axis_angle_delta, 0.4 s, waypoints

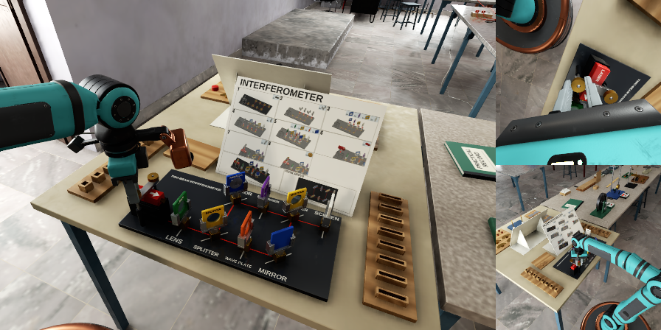R 435 20 121, 0 1 -100, 60 80 1, 24. Base. Camera 200 -468 580, 64 47 -61, 61 -79 3

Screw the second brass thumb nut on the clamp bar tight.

rotation: -0.01 0.00 -1.00 26.8; gripper: 0.0
base: 0.0 0.0 0.0
